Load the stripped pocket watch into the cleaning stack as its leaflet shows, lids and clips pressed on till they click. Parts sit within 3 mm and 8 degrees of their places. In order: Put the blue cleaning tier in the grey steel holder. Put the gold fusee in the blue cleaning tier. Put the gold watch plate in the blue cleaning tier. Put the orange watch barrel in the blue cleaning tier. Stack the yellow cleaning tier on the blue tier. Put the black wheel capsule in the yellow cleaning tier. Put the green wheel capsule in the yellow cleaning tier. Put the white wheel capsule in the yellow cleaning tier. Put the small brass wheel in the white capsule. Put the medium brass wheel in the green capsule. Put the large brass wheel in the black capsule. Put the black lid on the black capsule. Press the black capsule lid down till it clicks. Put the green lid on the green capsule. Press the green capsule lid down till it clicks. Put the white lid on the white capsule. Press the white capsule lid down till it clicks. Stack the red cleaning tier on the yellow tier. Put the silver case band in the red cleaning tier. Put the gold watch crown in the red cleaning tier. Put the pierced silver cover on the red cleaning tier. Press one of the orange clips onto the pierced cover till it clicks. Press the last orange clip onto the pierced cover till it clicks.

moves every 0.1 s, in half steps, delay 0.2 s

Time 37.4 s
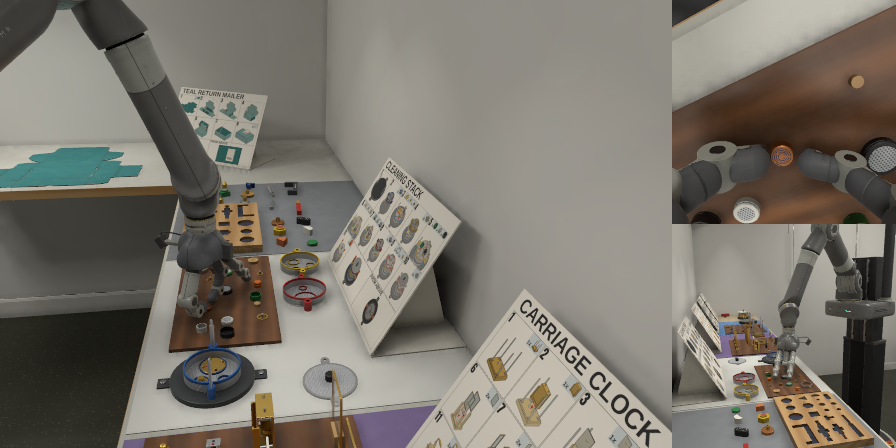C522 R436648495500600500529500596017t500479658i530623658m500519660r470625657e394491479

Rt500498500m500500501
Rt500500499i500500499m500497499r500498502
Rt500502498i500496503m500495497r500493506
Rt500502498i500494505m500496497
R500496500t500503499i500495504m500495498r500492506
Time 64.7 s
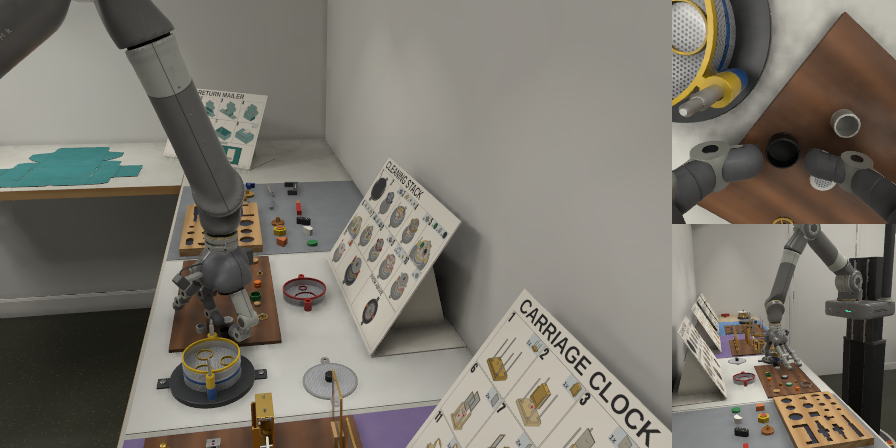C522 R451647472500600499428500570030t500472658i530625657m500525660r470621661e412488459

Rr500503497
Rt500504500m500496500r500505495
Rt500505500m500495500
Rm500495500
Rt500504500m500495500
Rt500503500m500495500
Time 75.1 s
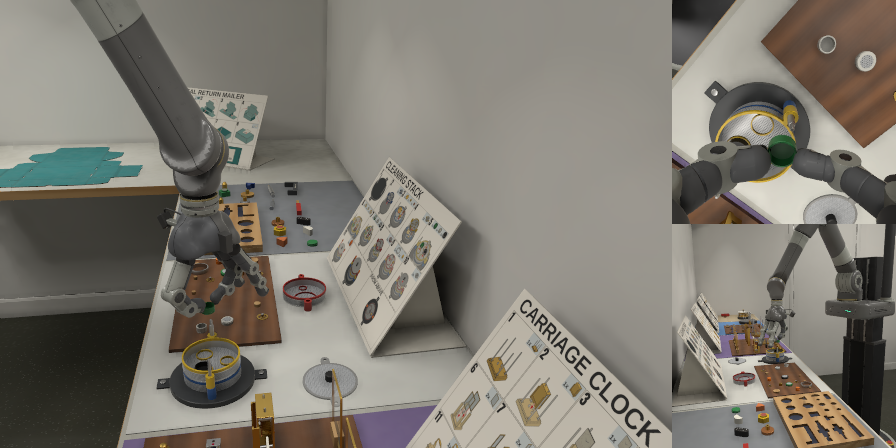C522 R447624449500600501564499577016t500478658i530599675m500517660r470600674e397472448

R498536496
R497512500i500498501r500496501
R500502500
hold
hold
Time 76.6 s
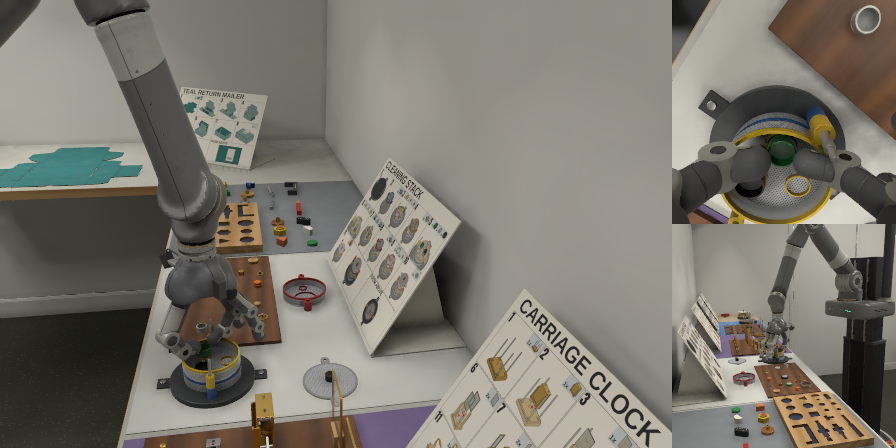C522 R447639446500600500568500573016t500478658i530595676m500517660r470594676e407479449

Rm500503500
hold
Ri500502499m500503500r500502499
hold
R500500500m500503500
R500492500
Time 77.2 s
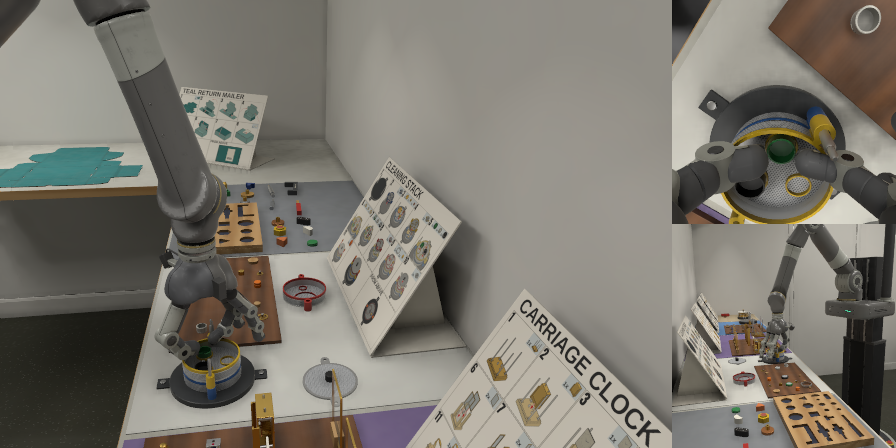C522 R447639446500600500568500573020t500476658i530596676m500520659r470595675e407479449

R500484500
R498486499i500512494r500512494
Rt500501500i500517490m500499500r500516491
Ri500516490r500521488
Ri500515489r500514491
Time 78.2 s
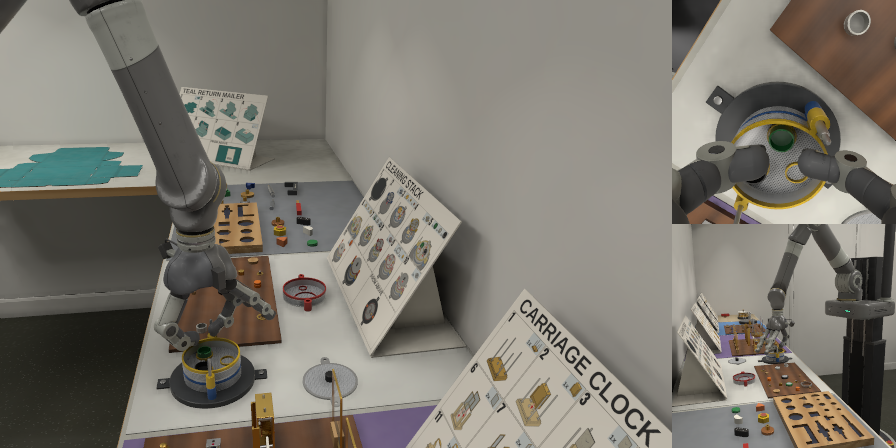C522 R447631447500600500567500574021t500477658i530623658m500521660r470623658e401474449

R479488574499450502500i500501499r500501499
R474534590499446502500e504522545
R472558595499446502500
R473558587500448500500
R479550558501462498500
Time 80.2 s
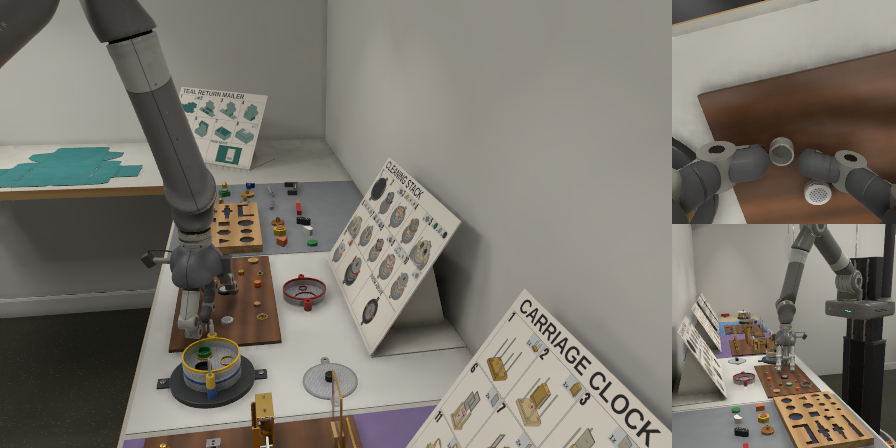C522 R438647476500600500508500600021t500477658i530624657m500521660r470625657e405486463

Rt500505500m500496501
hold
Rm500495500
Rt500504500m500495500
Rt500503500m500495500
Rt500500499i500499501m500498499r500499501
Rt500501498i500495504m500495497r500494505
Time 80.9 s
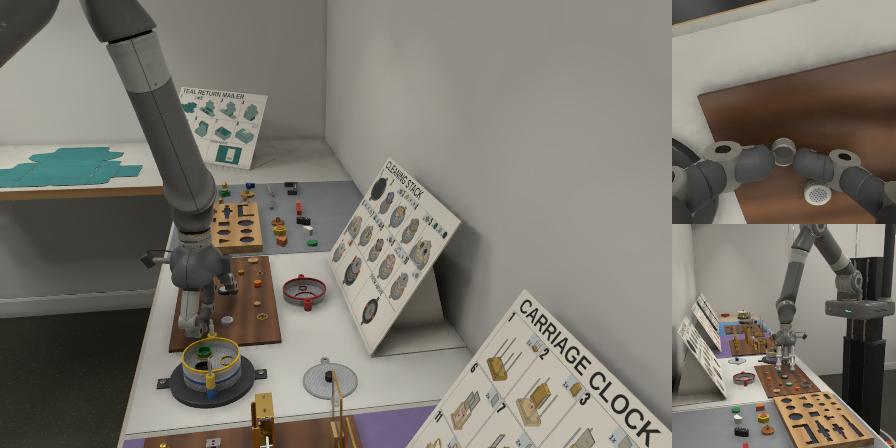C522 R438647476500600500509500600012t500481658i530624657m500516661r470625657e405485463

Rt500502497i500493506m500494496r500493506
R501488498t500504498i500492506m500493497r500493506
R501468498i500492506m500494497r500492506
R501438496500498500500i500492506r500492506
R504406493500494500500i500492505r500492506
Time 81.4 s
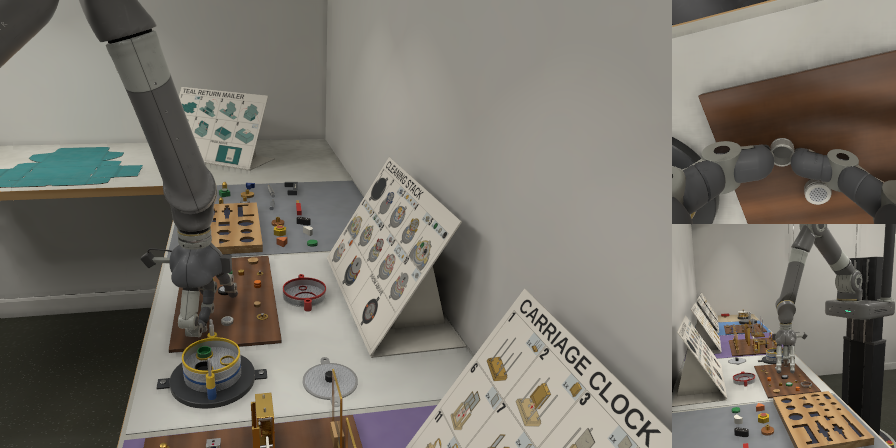C522 R438645475500600500509500600012t500480658i530617663m500515660r470618663e403483462

R517406470500490500500i500492505r500492505
R538432433499486502500i500492505r500492505e483462446
R556462406499486502500i500492505r500493504e511482444
R564482397499486502500i500492504r500493504e531496442
R560506398499486502500i500492504r500494503e545510449
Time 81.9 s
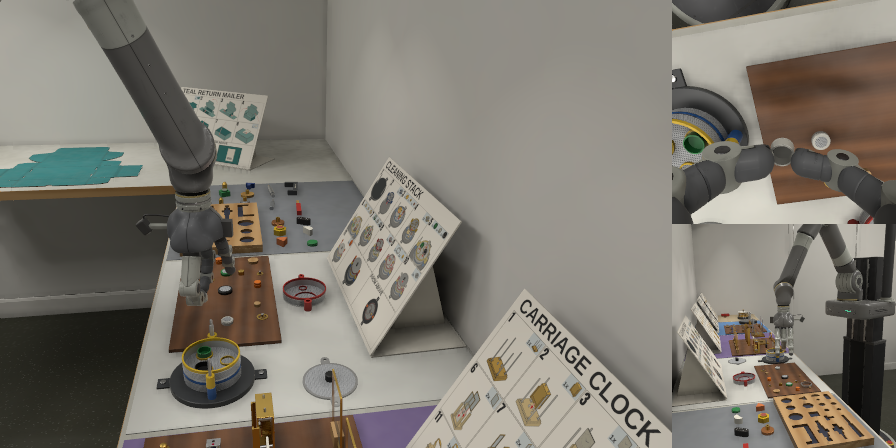C522 R444625465500600500499500600012t500480658i530606670m500515660r470606671e395471449

R553534409500486500500i500493504r500495502e558526460
R539552436500488500500t500505497i500495503r500496502
R516554472r500496502
R501540496
hold
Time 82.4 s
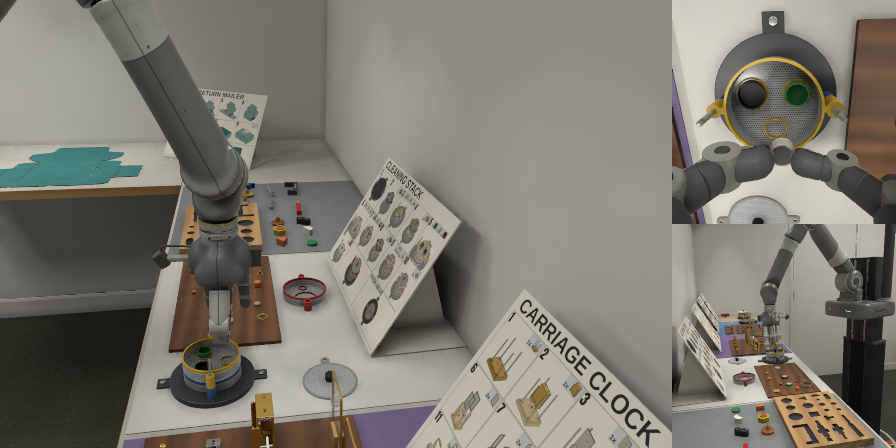C522 R457632442499600500487500599012t500480658i530596676m500515660r470598675e410478439

hold
R500500500
hold
R500504500
R498512499
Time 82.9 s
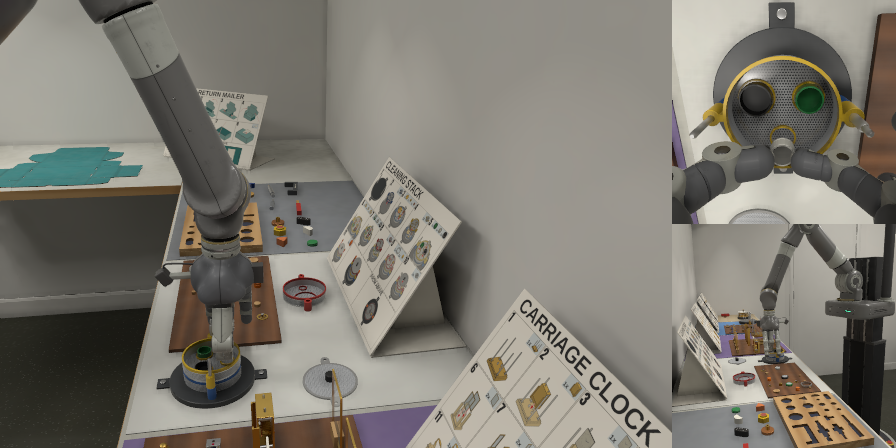C522 R457635442499600500487500599012t500480658i530595676m500515660r470596676e411479439

R498516499
R500516500
R500512500
hold
hold
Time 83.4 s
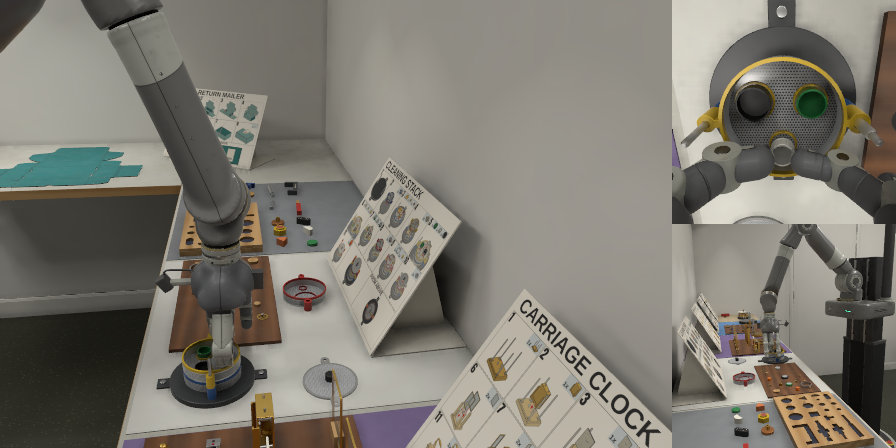C522 R457639442499600500487500599012t500480658i530595676m500515660r470596676e413481439

Rt500503498m500496498r500499500
Rt500501499m500498499
Rt500499500m500501500r500501500
Rt500498500m500502500r500501500
Rt500497500m500503500
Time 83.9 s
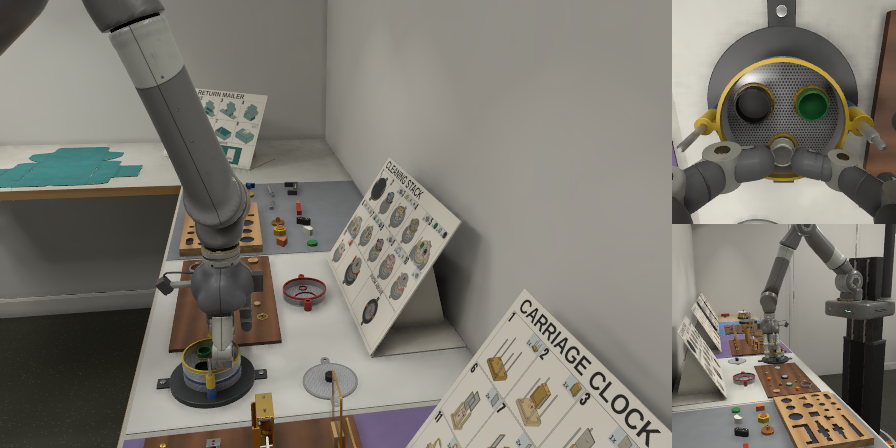C522 R457639442500600500487500599012t500480658i530595676m500516660r470595676e413481439

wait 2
Rt500498500
R500498500m500501500
R500490500
R500484500t500501500i500510495m500501500r500509495
R500488500i500517491r500516491
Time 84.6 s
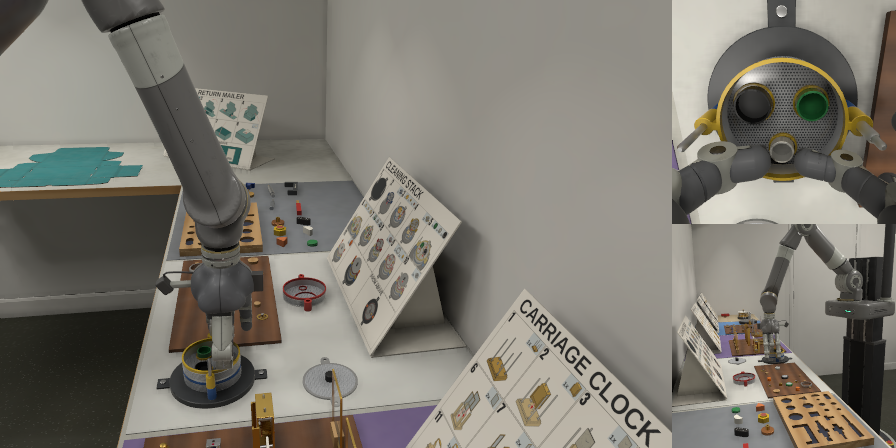C522 R457639442500600500487500599018t500477658i530595676m500518660r470596676e413481439

Ri500517490r500521487
Rt500501500i500516489r500519487
R500500500i500514490r500512490
R499496502i500512490m500499500r500509492
R500486516500502500500t500502499i500505496m500496498r500503498
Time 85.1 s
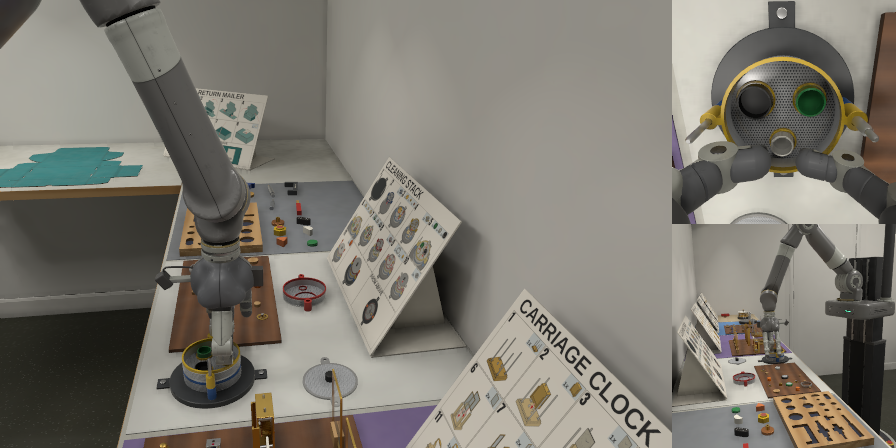C522 R457637442499600500487500599018t500478658i530615665m500519660r470618662e412480439

R500480534500506500500t500500501i500504497m500499500r500505495
R500486565500512500500t500502500i500501500m500497499r500503497
R501496595500518500500t500501501i500502499m500501501r500503497
R502504612500520500500t500501500
R503506615500520500500
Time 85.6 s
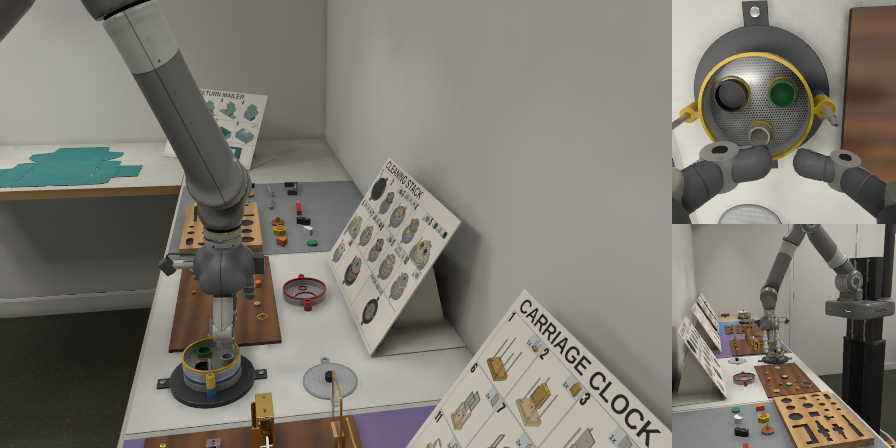C522 R457633453500600500494500600014t500479658i530625657m500517659r470623658e408479447

R501506613500520500500e478526578
R501506613500520500500
R501506613500520500500
R501506613501520498500
R501506613501518498500
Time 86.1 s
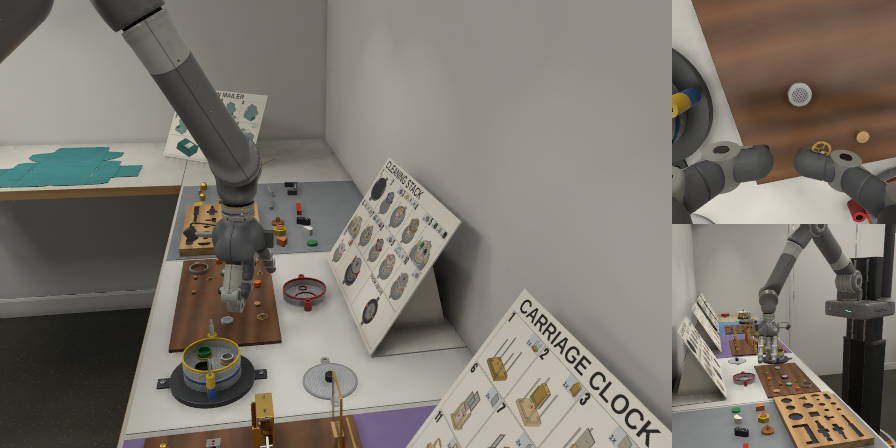C522 R458635485499600500514500599014t500480658i530625657m500518660r470624657e402487468

R501506613500518500500
R501506613500520500500
R501506613501520498500
R502506609501518498500
R501510601501518498500
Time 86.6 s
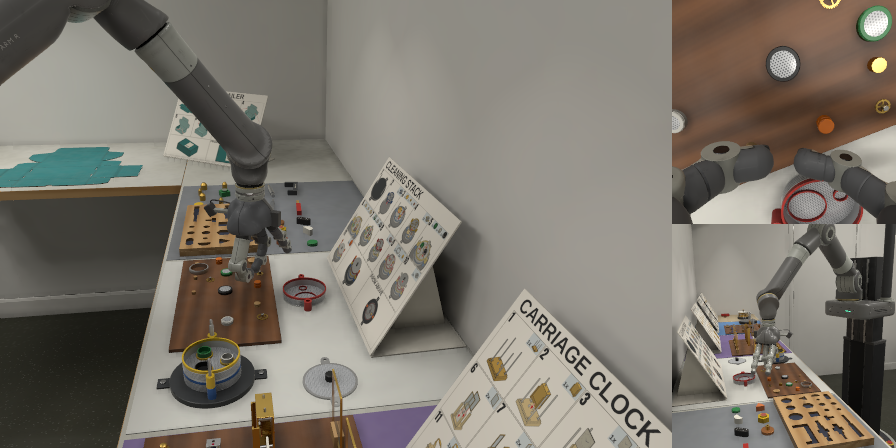C522 R458637516499600499533501594014t500480658i530625657m500518660r470625657e397499485

R500520571501512498500
R500524537501506498500
R502516513503504500500e499518510
hold
hold
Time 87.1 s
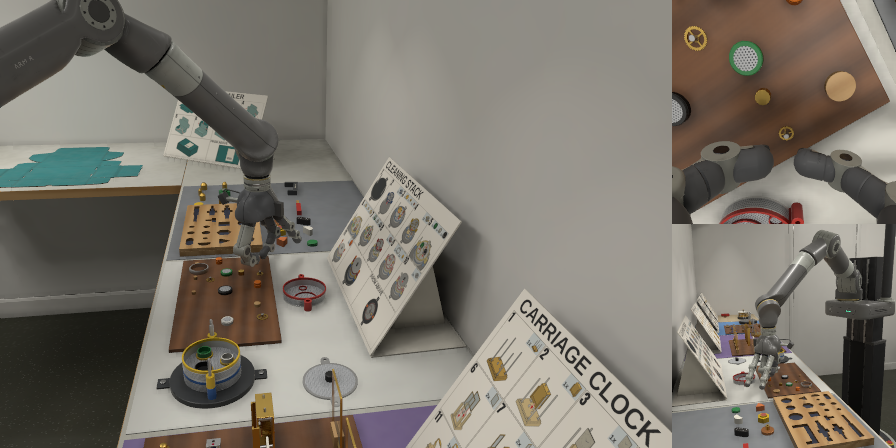C522 R458641536500600499545501589014t500480658i530625657m500518660r470625657e395510493

hold
hold
hold
R500520500
R500538500
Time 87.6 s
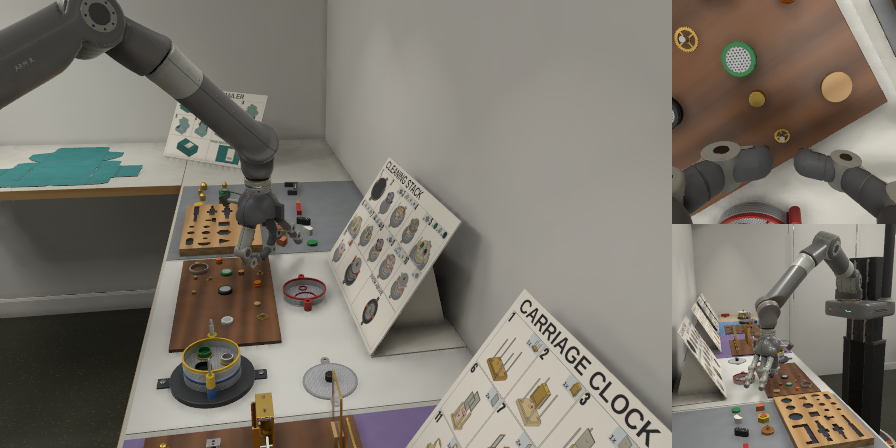C522 R459641536500600500545500589014t500480658i530625657m500518660r470625657e395510493

R500540500
R500528500
R498514499
hold
R501502498
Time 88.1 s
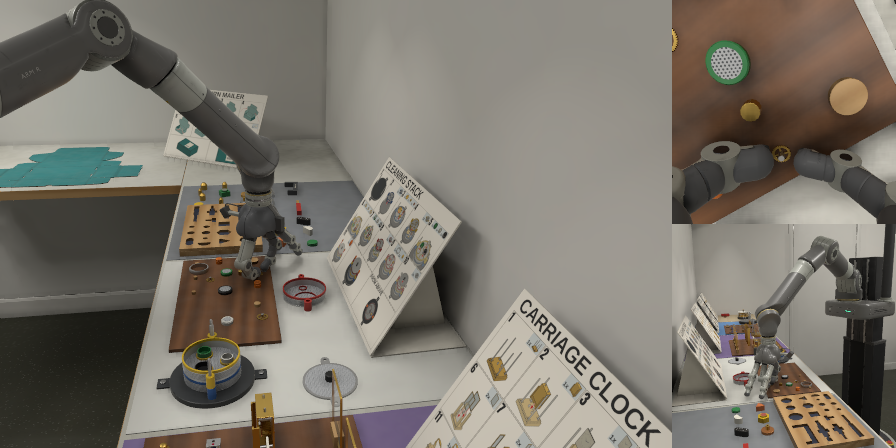C522 R459649536500600500545500589014t500480658i530625657m500518660r470625657e397515494

hold
Rt500504500m500496500
Rt500505500m500495500
hold
Rt500504500m500495500
Rt500499500m500500501
Rt500500499i500498502m500497498r500498502
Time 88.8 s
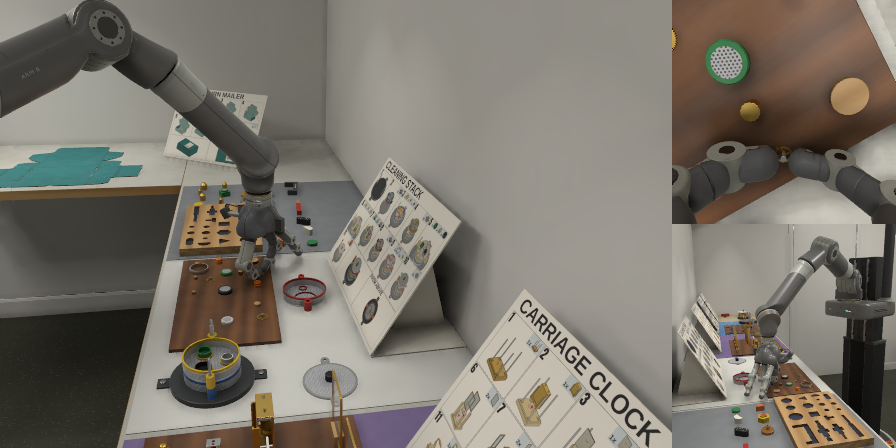C522 R459649536500600500545500589006t500484658i530625657m500514660r470625657e397515494

Rt500502498i500493506m500494497r500494505
Rm500495497r500493506
R500498500t500503498i500493506m500494497r500492506
R500478500i500492506r500492506
R500456494500498500500i500492506r500492506
R500440463500490500500i500492506r500492505
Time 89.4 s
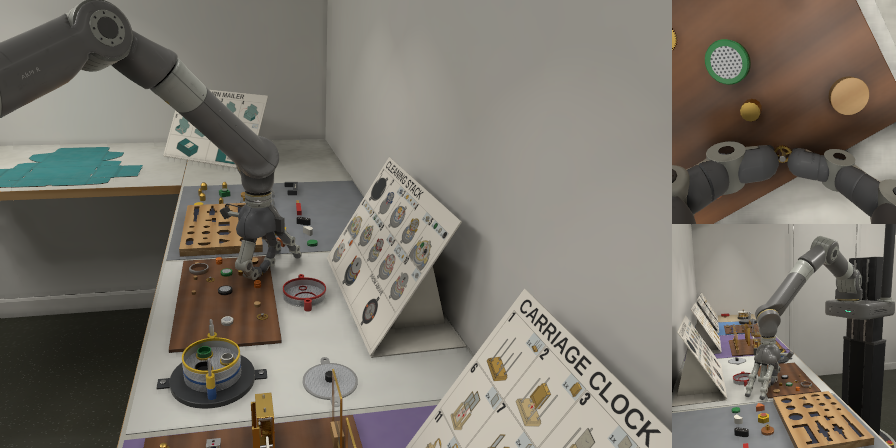C522 R459649536500600500545500589006t500483658i530618663m500513660r470617663e397514494

R499440426500484500500i500492505r500492505
R500460398500480500500r500492505
R499482384499480502500i500497502r500492505
R499492381499480502500i500495502r500492505e517450446
R500494379499478502500i500495503r500492504e518454445
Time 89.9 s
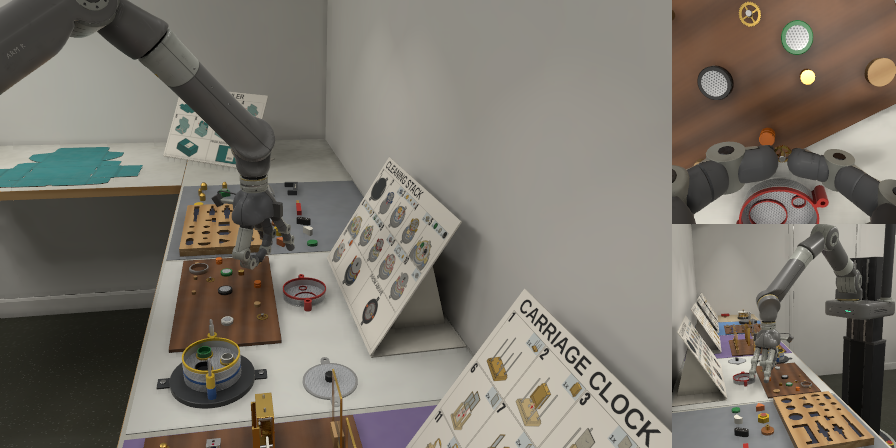C522 R458636518500600501533499594006t500483658i530606671m500513660r470605671e398496482

R498494378499478502500i500497502e520458439
R498494378499480502500i500496502
R500492377499480502500i500498501r500497501
R498492378499480502500
R498494378498480499500i500499500
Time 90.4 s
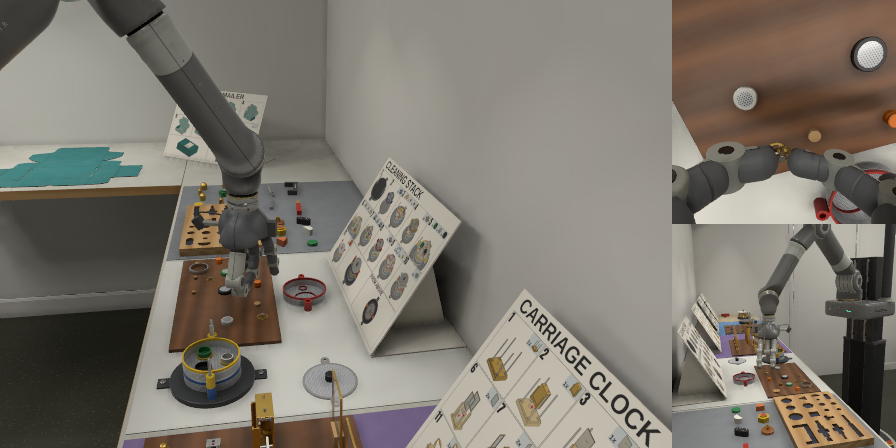C522 R458634485500600501513499599006t500483658i530601674m500513660r470596676e403484463

R500494379498480499500
R499494381499480502500
R499498389499482502500i500497501
R500510419499486502500
R499520455500492500500i500496501
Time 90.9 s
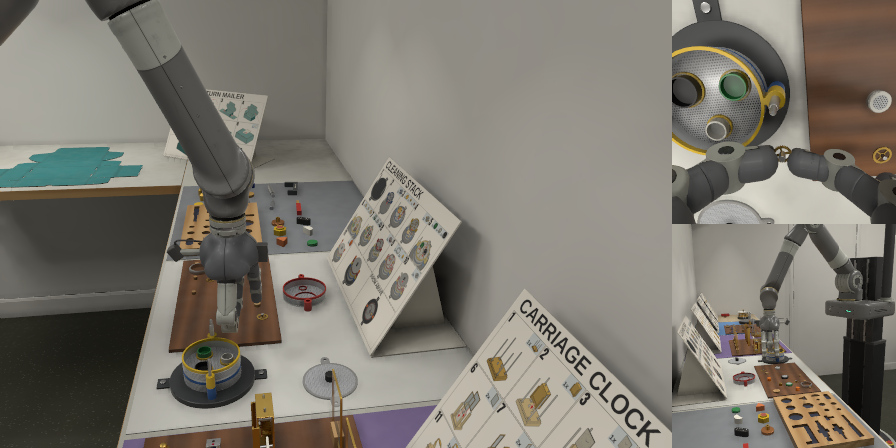C522 R458632451500600500493500600006t500483658i530598675m500513660r470594676e408478443

R500516482
hold
R500500500
hold
R500502500
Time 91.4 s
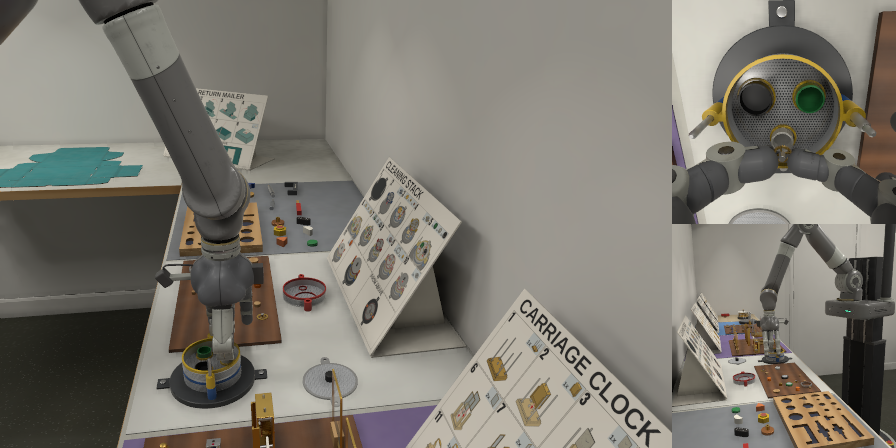C522 R457635442500600500488500599006t500483658i530594676m500513660r470594676e411479439

R500508500
R497516500
R499516502
R500514500
hold
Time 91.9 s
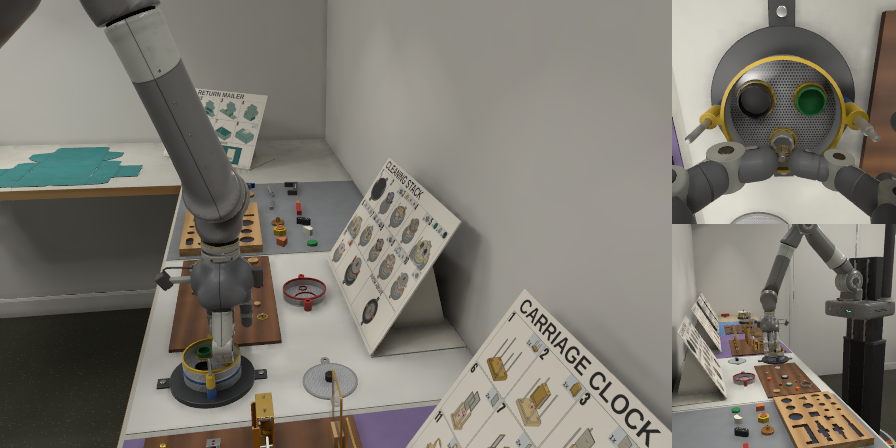C522 R457638442500600500488500599006t500483658i530594676m500513660r470594676e413481439

hold
hold
Rt500503499m500496498
Rt500501500m500499500
Rt500499500m500501500
Rt500498500m500502500
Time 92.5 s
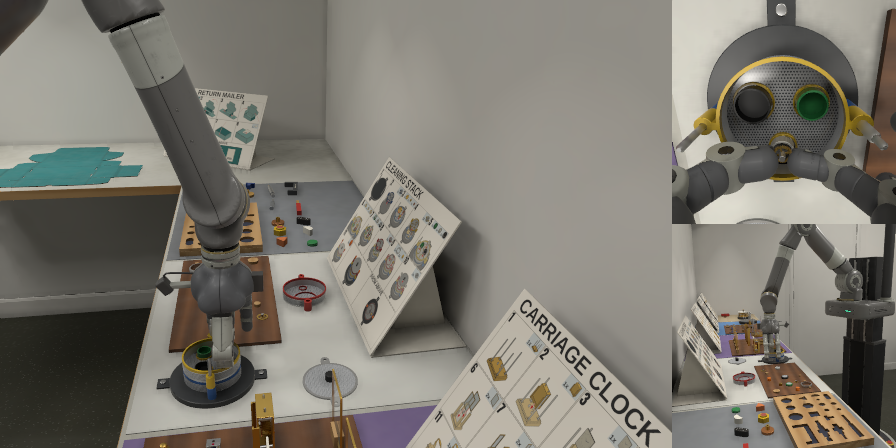C522 R457639442500600500488500599006t500483658i530594676m500513660r470594676e414481439

hold
hold
Ri500504498m500501500r500504498
R500492500t500499500m500501500
R500484500
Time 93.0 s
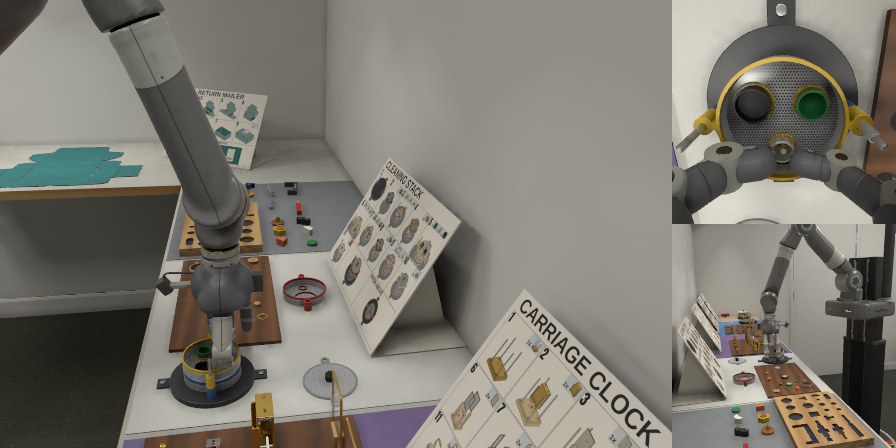C522 R457639442500600500488500599010t500482658i530594676m500515660r470594676e414481439

R500486500t500500501i500512494r500512494
Ri500518490r500519489e495498509
Rt500501500i500516490r500519488
Ri500516489m500501500r500515489
R498496499t500496500m500505500r500510492
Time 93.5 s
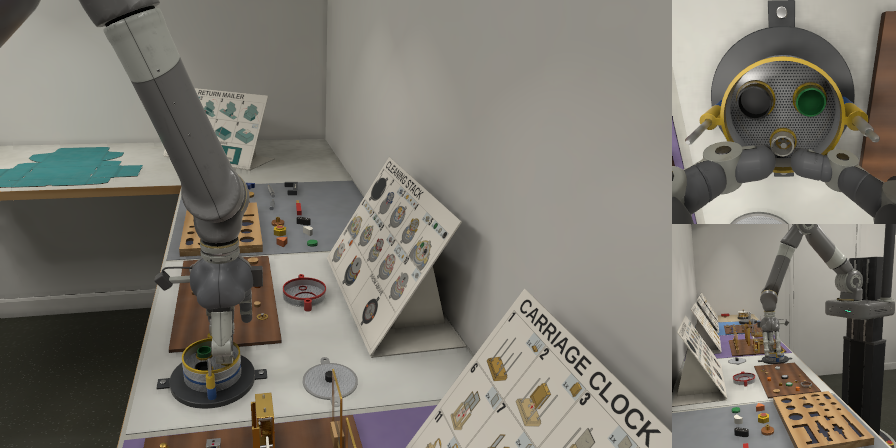C522 R457637442500600500488500599011t500481658i530609668m500515660r470610668e412480440

R500476500t500496500r500507494
R499456507i500505496
R487450537499502502500
R476458572499506502500r500501499
R470482598500508500500
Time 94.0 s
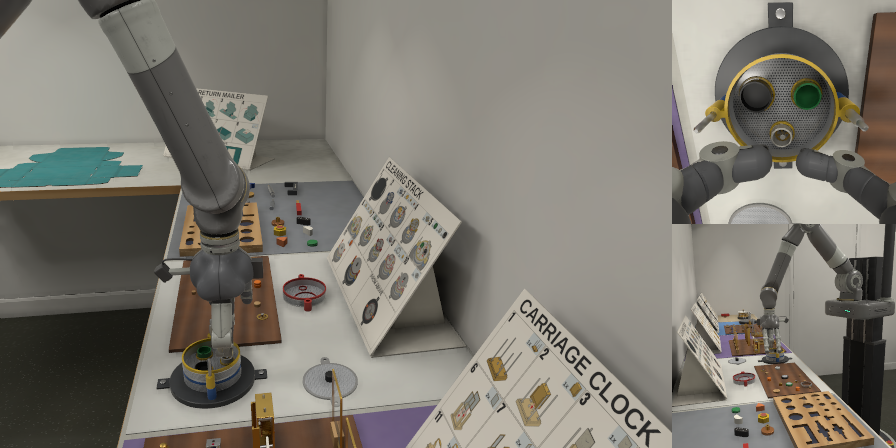C522 R457630444500600500488500599018t500478658i530623658m500520660r470624658e406475441

R468506606500508500500
R466518608500506500500
R467518611500506500500
R464518611500508500500
R464518611500508500500e473524569
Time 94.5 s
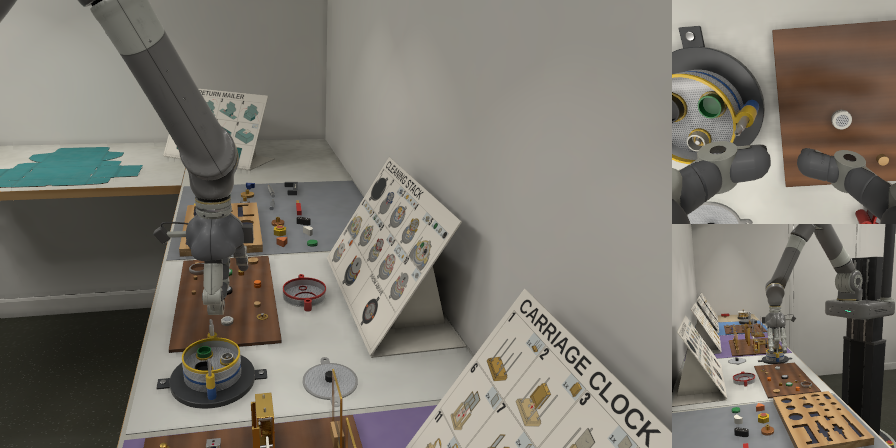C522 R448629471500600500495500600019t500478658i530625657m500520660r470624657e398476457

R465518609502506501500e470526566
R466516608502506501500e471528562
R466516608501506498500e472528558
R466516608501506498500e471532556
R468518606500508500500
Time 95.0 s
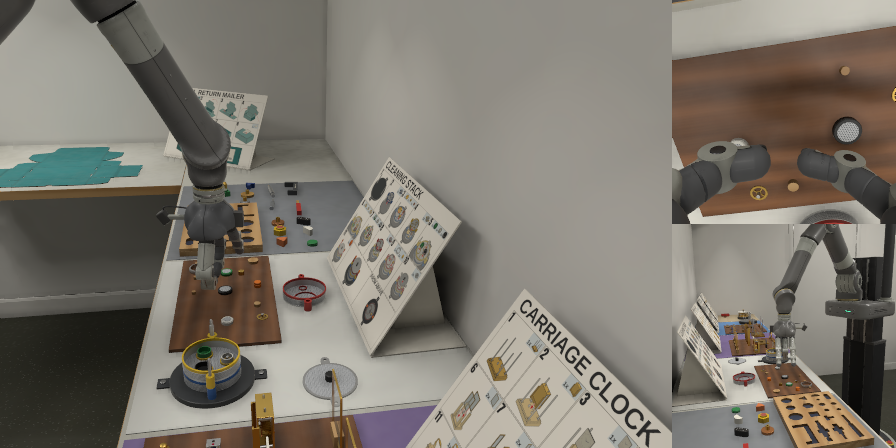C522 R439634502499600500502501600019t500478658i530625657m500520660r470624657e390484475

R470520598500508500500
R479526568
R487528537503502500500
R496518515
hold
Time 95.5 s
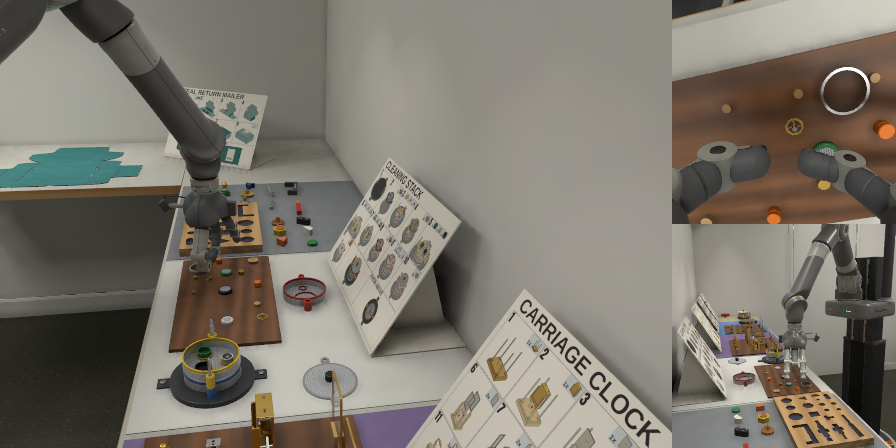C522 R431640526500600499508501600019t500478658i530625657m500520660r470624657e385494488

hold
hold
hold
R501520498
R498538499
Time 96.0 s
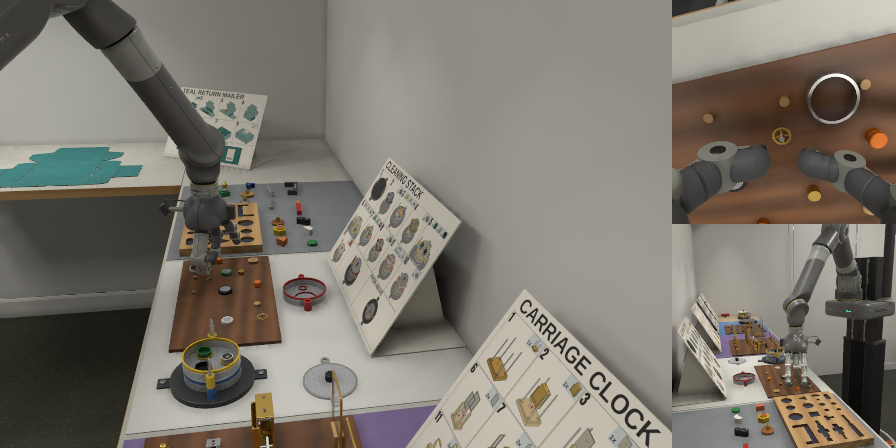C522 R431641527500600500509500600019t500478658i530625657m500520660r470624657e385494488

R500540500
R502530501
hold
R501504498
hold
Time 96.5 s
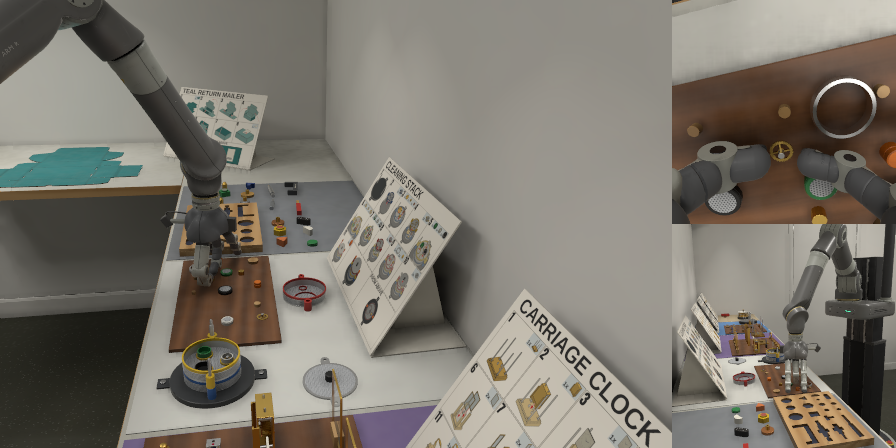C522 R431649527500600500509500600019t500478658i530625657m500520660r470624657e388499490

hold
Rt500504500m500496500
Rt500505500
Rm500496500
Rt500504500m500496500
Rm500496501
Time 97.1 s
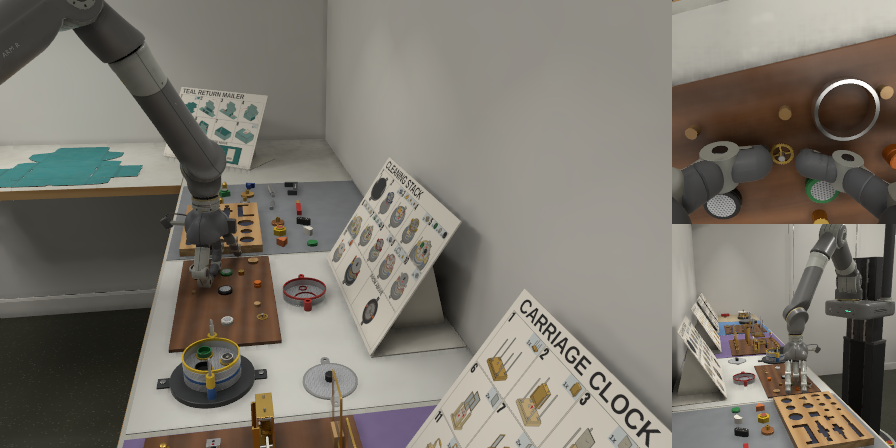C522 R431649527500600500509500600013t500481657i530625657m500517659r470624657e388500490

Rt500498500m500500501
R498502499t500500499i500498502m500497498r500498502
R498502499t500502498i500493506m500495497r500495505
R500498500t500504498m500494497r500493506
R500478500t500504499i500492506r500492506
